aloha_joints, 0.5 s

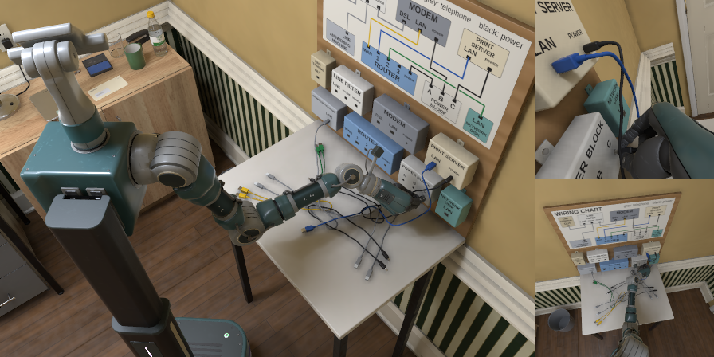R joints 9 15 63 84 -46 -50 118, 261 -761 120, 44 -72 -53, -85 -53 1, 0, tips 6 42 122, 15 60 126, 6 44 64, -10 42 57, -22 41 52. Torso joints 864. Base. Camera -628 -484 1248, 64 11 -76, 8 -99 -8
[0.152, 0.259, 1.091, 1.462, -0.797, -0.872, 2.066, 0.00, 0.006, 0.042, 0.122, 0.015, 0.060, 0.126, 0.006, 0.044, 0.064, -0.010, 0.042, 0.057, -0.022, 0.041, 0.052, 0.864, 0.000, 0.000, 0.000]

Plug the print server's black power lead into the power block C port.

[0.152, 0.258, 1.088, 1.461, -0.790, -0.868, 2.063, 0.10, 0.017, 0.028, 0.125, 0.016, 0.063, 0.125, 0.006, 0.043, 0.072, -0.010, 0.041, 0.065, -0.021, 0.039, 0.060, 0.864, 0.000, 0.000, 0.000]
